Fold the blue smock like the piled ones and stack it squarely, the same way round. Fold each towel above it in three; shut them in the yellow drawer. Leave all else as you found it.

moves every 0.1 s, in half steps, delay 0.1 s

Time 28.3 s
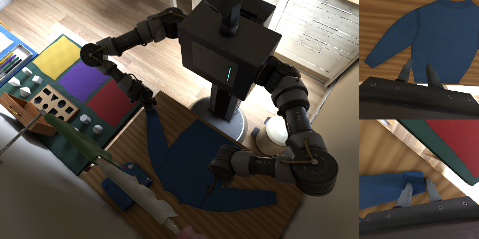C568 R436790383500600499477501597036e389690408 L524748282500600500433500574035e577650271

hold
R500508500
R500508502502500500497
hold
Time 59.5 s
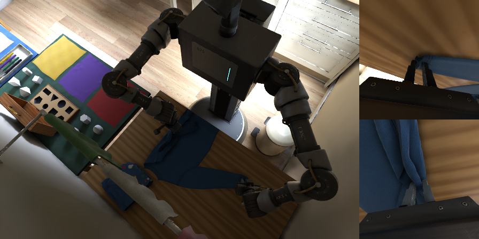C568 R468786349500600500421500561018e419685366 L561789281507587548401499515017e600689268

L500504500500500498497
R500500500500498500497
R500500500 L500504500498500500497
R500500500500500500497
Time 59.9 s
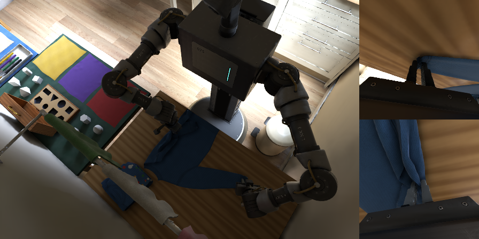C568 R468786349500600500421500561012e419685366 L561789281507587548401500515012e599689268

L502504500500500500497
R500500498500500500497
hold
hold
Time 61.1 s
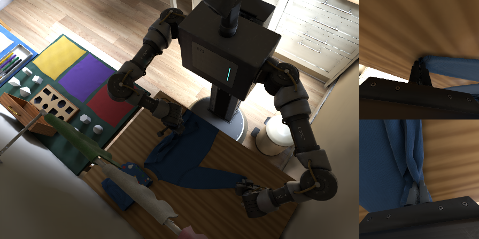C568 R472782347492600506421490561004e427682360 L561789281507587548401499515003e599689268

R525498481509500511500
R522504483509500511500e560498471
R520510484509500511500
R520514484507500511500
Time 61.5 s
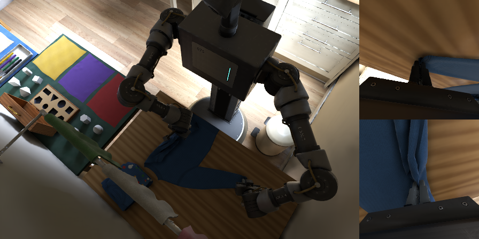C568 R476782344486598511422482560005e438681354 L561789281507587548401499515003e599689268

R518514486507500509500
R511510491
R504504497502500502500
hold
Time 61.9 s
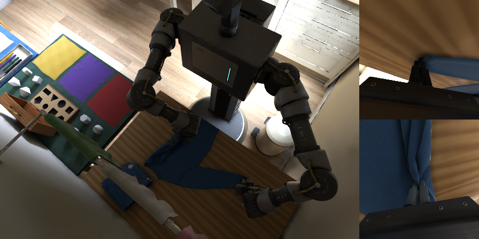C568 R479784341480597516423474559005e448683350 L561789281507587548401499515003e599689268

hold
hold
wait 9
R489494509497500496500
R478488517491500489500
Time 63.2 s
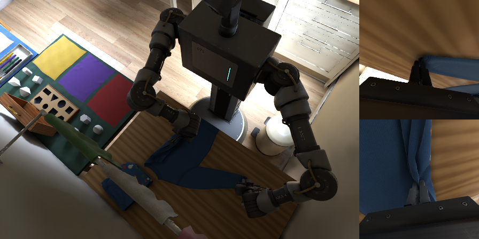C568 R479784341480597516423474559005e448683350 L561789281507587548401499515003e599689268

R471484521490500485500
R469486522490500485500
R469494524490500487500
R467500526488500486500
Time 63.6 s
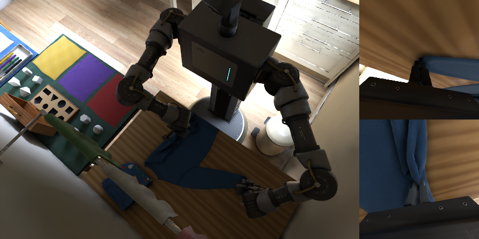C568 R474781345488599509421485560004e435681355 L561789281507587548401500515003e599689268

R464504528488500484500
R467504526490500485500
R480508516493502489500
R496512503
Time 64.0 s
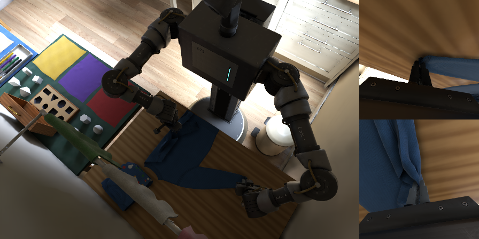C568 R467782350498600501421498561004e419682365 L561789281507587548401499515003e599689268

R507514495500500500500
R507514493
R504510497
hold
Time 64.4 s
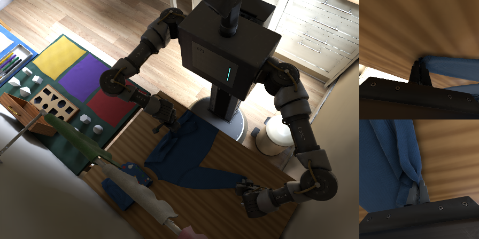C568 R467784350500600500421500561004e418684367 L561789281507587548401499515003e599689268

hold
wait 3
R500500498500500500521
hold
hold
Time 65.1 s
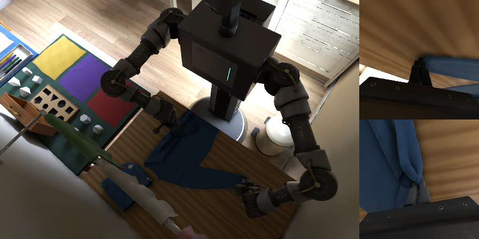C568 R467785350500600500421500561004e418685366 L561789281507587548401499515003e599689268

R500500500
hold
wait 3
R500496498
R500484496
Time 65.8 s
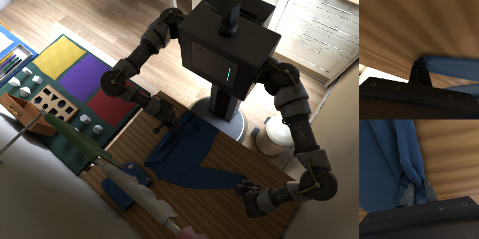C568 R467785350500600500421500561025e418685367 L561789281507587548401499515003e599689268

R501474492e500472496
R501468492e502468498
R501474492e500474498 Le498496500
R499484496
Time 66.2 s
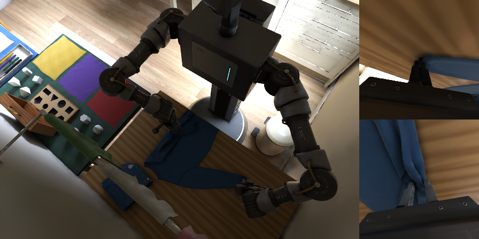C568 R467781349500600500421500561025e418680366 L561789281507587548401499515003e599689268

hold
hold
hold
hold
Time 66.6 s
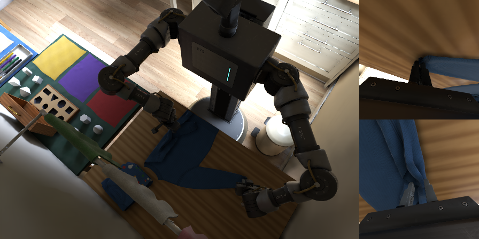C568 R467778349500600500421500561025e418679366 L561789281507587548401499515003e599689268

hold
R508502471
R513502441
R518502424
R515504427
